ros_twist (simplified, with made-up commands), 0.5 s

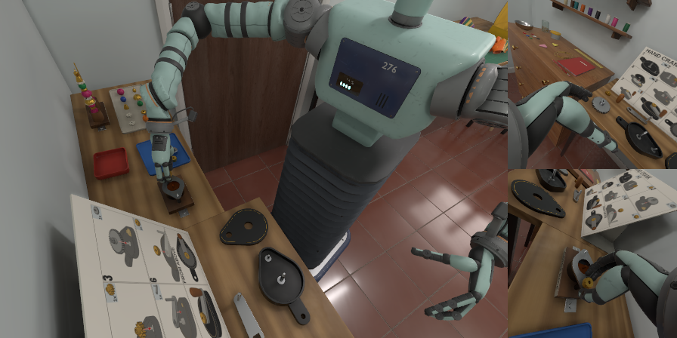R 512 -263 59, -1 -1 -100, 71 70 -1, 25, tips 13 20 104, 20 58 105, 6 58 105. L 339 322 154, 54 -71 -45, -72 -67 19, 81, tips 13 10 103, 18 -89 104, 3 -89 105. Base. Camera 682 184 601, -50 -42 -76, -71 70 8

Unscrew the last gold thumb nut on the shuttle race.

right_twist: {linear: {x: 0.001, y: 0.000, z: 0.001}, angular: {x: 0.00, y: -0.01, z: -1.81}}
right_gripper: {position: 0.025}
right_thumb: {thumb_x: 0.000, thumb_y: 0.000, thumb_z: 0.000}
right_index: {index_x: 0.000, index_y: 0.000, index_z: 0.000}
right_middle: {middle_x: 0.000, middle_y: 0.000, middle_z: 0.000}
left_twist: {linear: {x: 0.000, y: 0.000, z: 0.000}, angular: {x: 0.00, y: 0.00, z: 0.00}}
left_gripper: {position: 0.081}
left_thumb: {thumb_x: 0.000, thumb_y: 0.000, thumb_z: 0.000}
left_index: {index_x: 0.000, index_y: 0.000, index_z: 0.000}
left_middle: {middle_x: 0.000, middle_y: 0.000, middle_z: 0.000}
cmd_vel: {linear: {x: 0.000, y: 0.000}, angular: {z: 0.000}}
